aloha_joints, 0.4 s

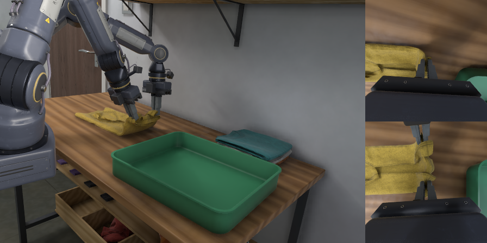R joints -52 44 -35 118 -26 11 35, 463 -68 82, 41 0 -91, 20 -97 9, 7. L joints -25 67 -4 55 -9 67 39, 581 -43 78, -6 -10 -99, 20 -98 9, 6. Torso joints 507. Base. Camera -84 -913 392, 65 70 -30, 75 -66 8
[-0.432, 1.174, -0.077, 0.959, -0.150, 1.162, 0.672, 0.06, -0.902, 0.769, -0.608, 2.054, -0.446, 0.186, 0.618, 0.06, 0.507, 0.000, 0.000, 0.000]

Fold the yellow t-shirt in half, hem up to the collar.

[-0.378, 1.029, -0.054, 1.090, -0.128, 1.131, 0.612, 0.06, -1.058, 0.755, -0.633, 1.984, -0.423, 0.371, 0.672, 0.05, 0.507, 0.000, 0.000, 0.000]
